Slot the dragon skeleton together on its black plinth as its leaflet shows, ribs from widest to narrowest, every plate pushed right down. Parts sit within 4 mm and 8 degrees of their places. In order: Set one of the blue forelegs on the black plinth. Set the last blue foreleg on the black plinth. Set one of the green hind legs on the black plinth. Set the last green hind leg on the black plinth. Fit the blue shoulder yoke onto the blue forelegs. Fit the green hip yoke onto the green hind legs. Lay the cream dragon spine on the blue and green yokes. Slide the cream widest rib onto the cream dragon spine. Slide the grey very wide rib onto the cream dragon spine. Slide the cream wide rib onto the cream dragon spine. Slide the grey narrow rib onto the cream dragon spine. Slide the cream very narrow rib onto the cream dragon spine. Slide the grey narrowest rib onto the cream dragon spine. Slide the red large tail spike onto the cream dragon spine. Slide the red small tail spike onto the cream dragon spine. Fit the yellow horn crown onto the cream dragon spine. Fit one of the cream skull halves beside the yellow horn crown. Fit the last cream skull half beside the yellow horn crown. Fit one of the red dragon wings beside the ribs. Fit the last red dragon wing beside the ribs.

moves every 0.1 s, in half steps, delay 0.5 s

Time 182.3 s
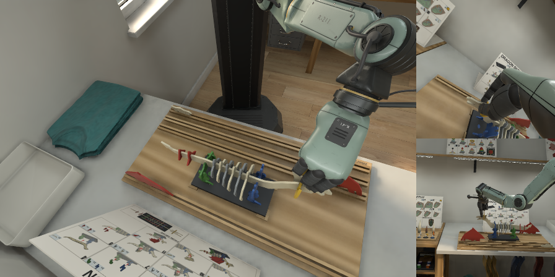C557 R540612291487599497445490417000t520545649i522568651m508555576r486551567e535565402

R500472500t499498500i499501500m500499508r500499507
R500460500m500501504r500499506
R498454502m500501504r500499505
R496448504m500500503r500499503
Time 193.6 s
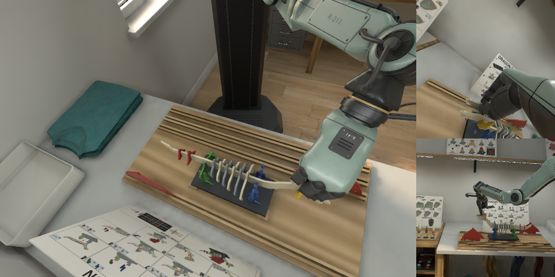C557 R538610285484599499441490420000t520546649i522565651m508554576r486552568e536559395

hold
hold
hold
R498502502
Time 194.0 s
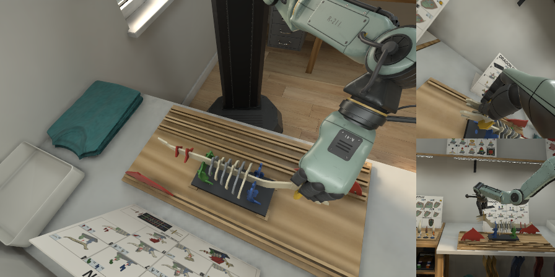C557 R538611285484599499441490420000t521546649i522565651m508554576r486552568e537559395

R498500502
R496496502
R496494502
hold
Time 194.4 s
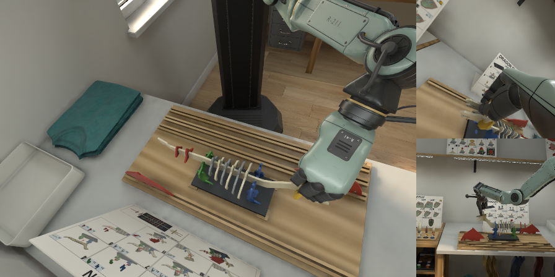C557 R538611285484599499441490420000t520546648i522565651m508554576r486552568e536559395

R498496500
R498492500
R500488500
R500492500
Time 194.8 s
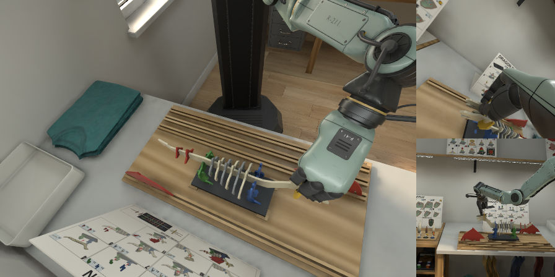C557 R538610286484599499441490420000t520546648i522565651m508554576r486552568e536559395

hold
hold
hold
R500500498
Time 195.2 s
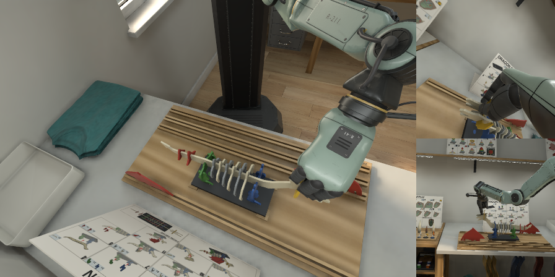C557 R537609286484599499440490420000t520546648i522565651m508554576r486552568e536559395

R500502496
R498504498
R498508500
R500510500
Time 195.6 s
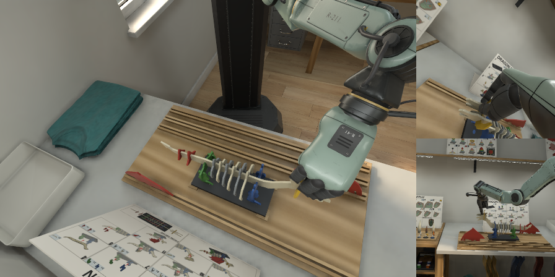C557 R537608286484599499440490420000t520546648i522565651m508554576r486552568e536559395

R500508500
R500506500
R500508502
hold
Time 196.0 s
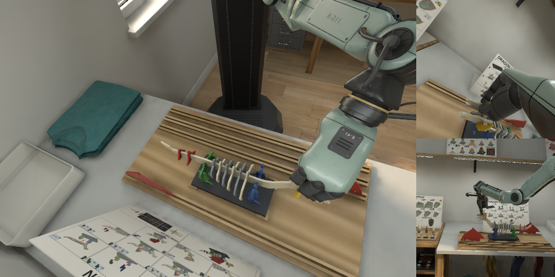C557 R537609285484599499440490420000t520546648i522565651m508554576r486552568e536559395

R500502500
Rt501510497i502489496
hold
hold
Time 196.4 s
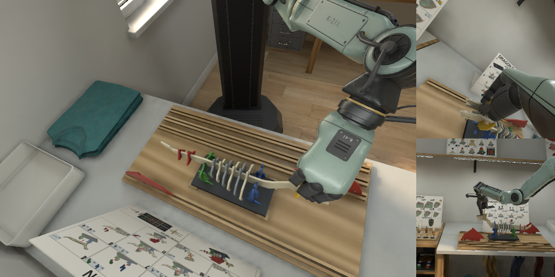C557 R537611285484599499441490420000t520546648i522565651m508554576r486552568e536559395

Rt500505499i500494499
R500502500t500501500i499500500
Rt500499500i500501500
hold
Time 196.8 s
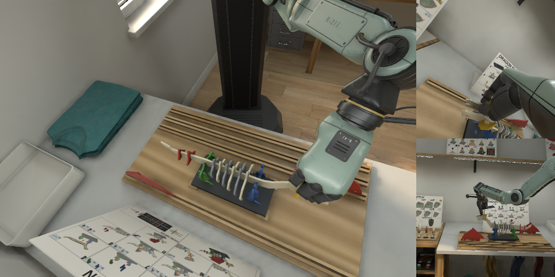C557 R537611285484599499441490420000t520546648i522565651m508554576r486552568e536559395

Rt501500499i500504500
Ri499508501
R498492498t500498499i498513501
R498484496t500498499i498515500
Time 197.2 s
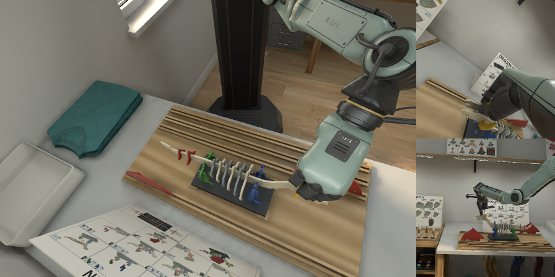C557 R537611285484599499441490420000t519544649i522564651m508554576r486552568e536559395

R496472496t500497500i499506498m500499502r500499502
R496466496t500499501i500500499m500498505r500498506
R498462496t500500501i500497500m500499509r500497508
R500464500502500500500i500497500m500501506r500498508
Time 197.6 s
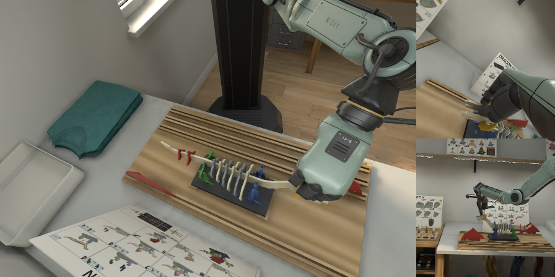C557 R537611285484599499441490420000t520542648i522565651m508554576r486552568e536559395

R500470500m500500504r500499506
R500480500m500500503
R500490500
Rm499500503
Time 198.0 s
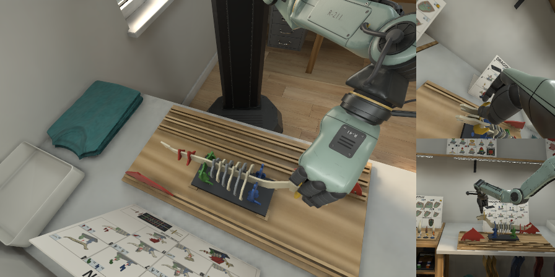C557 R537605284484599499440490420005t520540648i521574650m508552579r487550572e536558394

Rm499500503
hold
Rm500500502r500500501
Rt499495501i500508501m500500505
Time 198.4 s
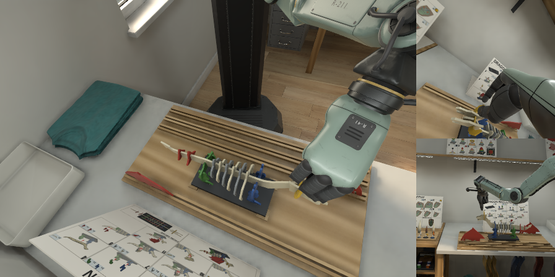C557 R537599284484599500441490420003t520540649i521572650m508553585r487549579e536557393

Rt499479503i500522503m499502523
Rt500463502i503533503m498526549
Rt501458499i507539499m498564553
Rt501468496i506531496m500562535
Rt500481496i507519496m502545511
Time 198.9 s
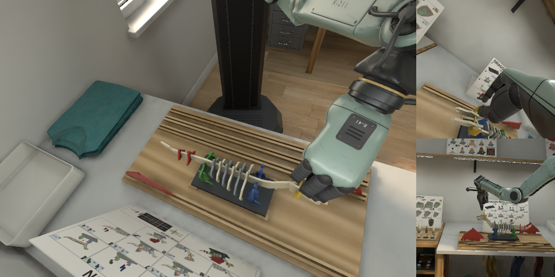C557 R537599284484599500441490420003t520540649i521572650m508553589r487549579e536557393

Rm503520500
hold
Rt500499500i501500500m501501499
R502494500t500504501i500497500m500495500
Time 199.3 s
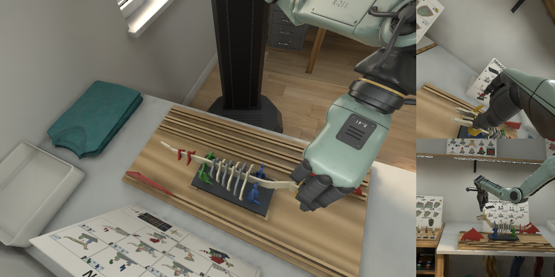C557 R537599284484599500441490420067t519506652i524606653m506577639r487549580e536557393

R506486502t500508501i500494500m500491500
R513484509498500498500t500511501i500492500m500490500
R523488518498498498500t500510501i500492499m500489500
R531496520500498498500t500507500i500492499m500489500
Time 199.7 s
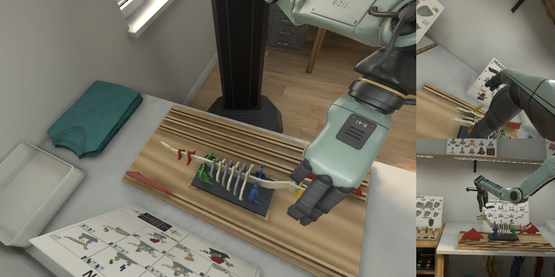C557 R537599284484599500441490420115t519487648i531624650m508625650r487549580e536557393

R533506521498498496500t500505499i500491500m500489500
R531512520498496496500t500503498i500490500m500489500
R529514520498496496500t500506499i500490500m500489500
R529516520498494494500t500508500i500490500m500489500
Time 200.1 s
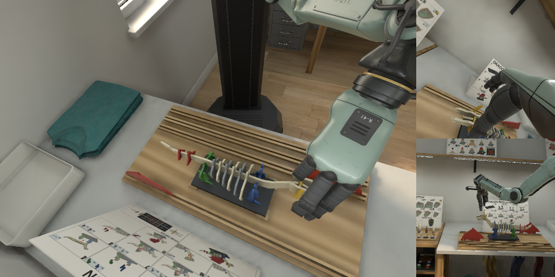C557 R538597285485599499441490420103t519494648i531616651m508616650r487549580e537557393

R529518520499494492500t500510500i500489500m500489500
R529518520497494492500t500511500i500489500m500489500
R527520520497494492500t500511500i500489500m500489500
R527522518497494492500t500511500i500489500m500489500
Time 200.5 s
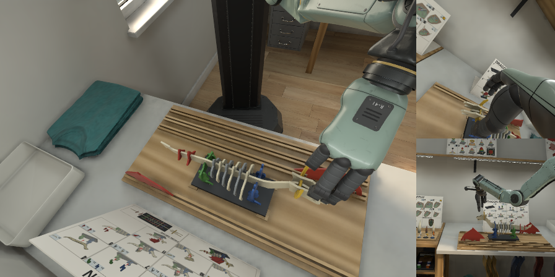C557 R545598289487599498442491419081t519503649i530605650m508602650r487549580e539561397

R525524516497494492500t500511500i500489500m500489500
R523526518497494492500t500511500i500494500m500495500
R523526518497494492500t500511500i500494500m500496500
R523526516497494492500t500511500i500495500
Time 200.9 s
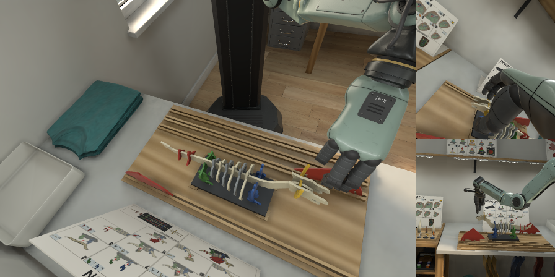C557 R552601294492600495445492417057t519514649i530591650m508588650r487549580e539565403

R521528516498496494500t500501499i500496499m500497499r500500499
R519530515498496494500t500504499i500495499m500496499r500500497
R519530513498496496500t500502500i500499500m499500500r500499500
R517532511498496496500t500501500m500501500r500500501
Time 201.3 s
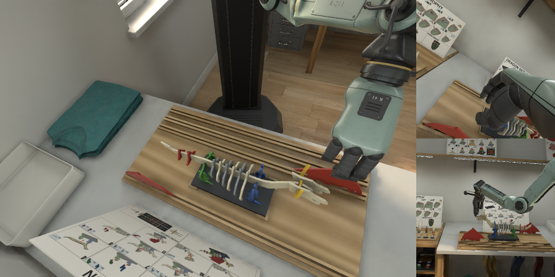C557 R558607298499600493449493414031t519527649i531578650m508575650r487549580e538569408

R515536511498498496500t500504500i500499500m500499500r500500499
R511536509t500501500i500501500m500501500r500500501
R510536505498498498500t500502500i500500499m500499500r500500501
R506534504i500502500m500502500
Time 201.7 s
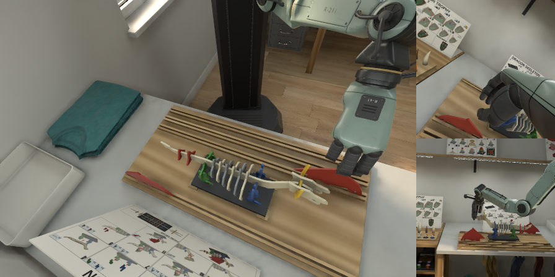C557 R563613301504599491452494413019t519534648i531573650m508572649r487549579e537572413

R502526502
R500514500
hold
hold
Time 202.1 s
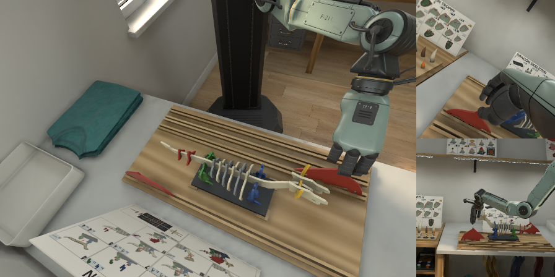C557 R566620303506599490453494412015t520538648i531572650m508572649r487548578e537574416

R500502502
R500506502
R500512502
R498520500
